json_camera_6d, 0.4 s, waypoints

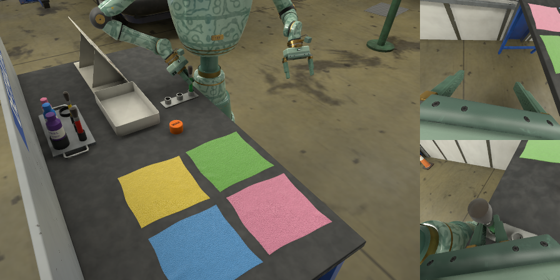R -93 -288 1566, 65 72 24, -40 59 -70, 17. L 413 -302 1478, 17 99 3, -96 17 -20, 110. Base. Camera 885, 0 -76 -65
{"right": {"position": [-0.093, -0.288, 1.566], "rotation": [0.650, -0.361, -0.669, -0.397, 0.588, -0.704], "gripper": 0.017}, "left": {"position": [0.413, -0.302, 1.478], "rotation": [0.205, -0.009, -0.979, -0.965, 0.168, -0.204], "gripper": 0.110}, "base": [0.000, 0.000, 0.000]}

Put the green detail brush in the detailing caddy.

{"right": {"position": [-0.093, -0.308, 1.550], "rotation": [0.650, -0.362, -0.669, -0.398, 0.588, -0.705], "gripper": 0.013}, "left": {"position": [0.413, -0.302, 1.478], "rotation": [0.205, -0.009, -0.979, -0.965, 0.168, -0.204], "gripper": 0.110}, "base": [0.000, 0.000, 0.000]}
